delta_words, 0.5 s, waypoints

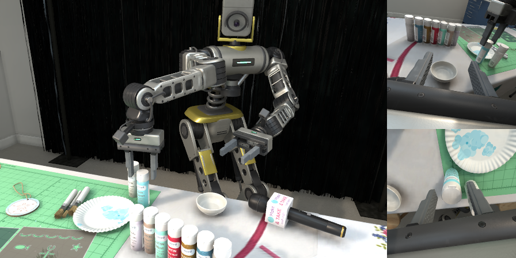R -126 377 692, 0 100 0, -99 0 17, 52. L 125 345 753, -67 17 -73, -74 0 68, 63. Camera 481, 1 34 94, 100 -3 0

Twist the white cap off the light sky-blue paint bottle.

R down 4 tipaway 0 close 17 L right 0
